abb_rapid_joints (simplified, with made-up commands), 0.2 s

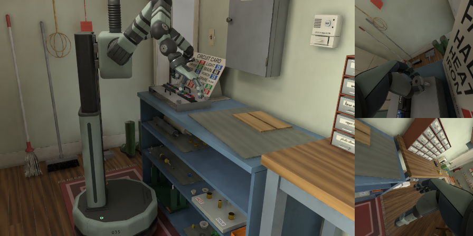R joints 141 5 -78 121 -50 3 -4, 343 -538 247, 0 0 -100, 77 -64 0, 81, tips 13 -10 103, 18 89 104, 3 90 105, -11 90 102. L joints 114 12 -2 72 56 -53 86, 463 439 103, 0 0 -100, 77 -64 0, 20, tips 13 -22 104, 20 -55 105, 6 -56 105, -8 -36 46. Torso joints 754. Base. Camera 75 -1700 566, 17 93 -33, 98 -18 1
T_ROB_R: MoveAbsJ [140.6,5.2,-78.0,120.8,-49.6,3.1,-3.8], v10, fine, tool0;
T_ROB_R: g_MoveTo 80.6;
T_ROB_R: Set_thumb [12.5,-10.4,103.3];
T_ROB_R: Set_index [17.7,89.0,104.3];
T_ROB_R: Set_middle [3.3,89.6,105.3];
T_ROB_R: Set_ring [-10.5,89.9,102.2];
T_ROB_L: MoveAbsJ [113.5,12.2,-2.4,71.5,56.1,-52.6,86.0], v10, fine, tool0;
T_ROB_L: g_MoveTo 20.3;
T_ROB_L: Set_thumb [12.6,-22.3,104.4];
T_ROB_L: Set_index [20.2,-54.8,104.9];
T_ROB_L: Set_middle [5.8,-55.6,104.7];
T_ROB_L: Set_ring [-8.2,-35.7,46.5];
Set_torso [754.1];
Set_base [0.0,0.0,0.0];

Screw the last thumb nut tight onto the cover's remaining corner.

T_ROB_L: MoveAbsJ [112.3,12.2,-2.7,70.2,56.0,-53.0,86.2], v30, fine, tool0;
T_ROB_L: g_MoveTo 5.2;
T_ROB_L: Set_thumb [14.9,-40.6,98.7];
T_ROB_L: Set_index [19.0,-45.4,102.0];
T_ROB_L: Set_middle [4.6,-46.8,101.8];
T_ROB_L: Set_ring [-8.2,-35.8,46.4];
Set_base [0.0,-0.2,0.0];
